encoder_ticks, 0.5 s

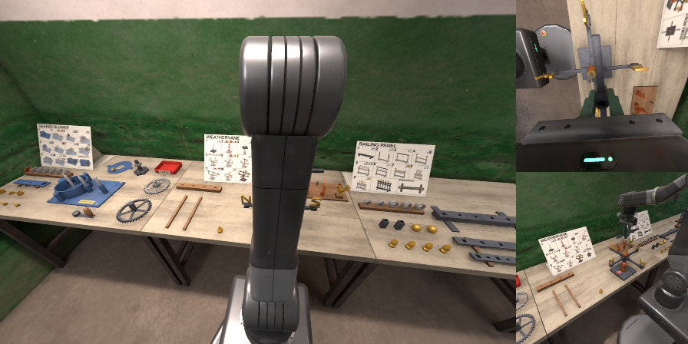R joints -4 16 88 0 76 91, 469 -33 330, 0 0 -100, 100 7 0, 21. Torso joints 421. Base. Head 7 38. Camera -83 11 736, 79 10 -61, 12 -99 0
1998,2226,3054,2050,2912,3079,21,421,0,0,2048,2129,2475

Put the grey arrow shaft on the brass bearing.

1993,2215,3065,2049,2913,3084,1,422,0,0,2048,2128,2475
